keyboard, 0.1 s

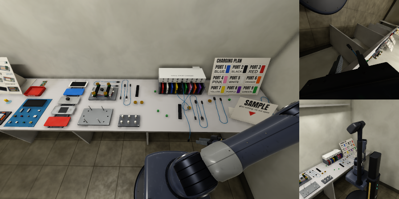R 335 785 259, -71 61 35, -70 -54 -47, 44. Base. Head 0 52. Camera 1542, 0 79 61, 100 0 0

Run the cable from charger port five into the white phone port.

> f1 w1
